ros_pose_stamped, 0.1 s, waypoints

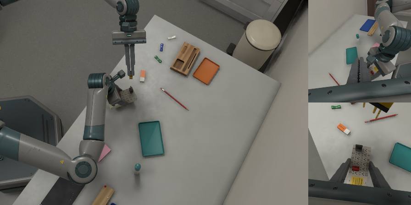R 639 -92 61, 38 11 -92, 25 -97 -1, 60. L 673 -81 276, -4 -73 -68, -100 9 -3, 3. Camera 531 -732 1527, 15 37 -92, 98 -18 9
right_pose: {position: {x: 0.6393, y: -0.0922, z: 0.0612}, orientation: {x: -0.971, y: -0.124, z: -0.201, w: 0.030}}
right_gripper: {position: 0.0595}
left_pose: {position: {x: 0.6730, y: -0.0814, z: 0.2756}, orientation: {x: 0.615, y: -0.680, z: 0.282, w: 0.285}}
left_gripper: {position: 0.0031}

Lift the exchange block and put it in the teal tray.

right_pose: {position: {x: 0.6430, y: -0.1011, z: 0.1048}, orientation: {x: -0.977, y: -0.060, z: -0.205, w: 0.031}}
right_gripper: {position: 0.0495}
left_pose: {position: {x: 0.6691, y: -0.1034, z: 0.2644}, orientation: {x: 0.612, y: -0.682, z: 0.284, w: 0.282}}
left_gripper: {position: 0.0004}
